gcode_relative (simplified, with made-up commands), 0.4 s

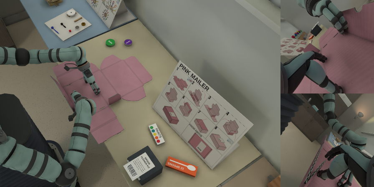R 415 -48 50, 2 29 -96, 6 96 29, 43, tips 12 12 105, 18 67 105, 3 68 105. L 526 19 13, 1 -3 -100, -13 99 -3, 81, tips 14 10 102, 18 -89 104, 3 -90 105. Base. Camera 289 -826 1207, 30 47 -83, 84 -54 0

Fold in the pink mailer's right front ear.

T1 G91 G1 X20.4 Y-2.3 Z6.6 A-0.4 B0.3 C0.6 S43.0
T1 M100 (thumb) 0.4 -0.5 -1.0
T2 G91 G1 X0.0 Y0.0 Z0.0 A0.0 B0.0 C0.0 S71.9
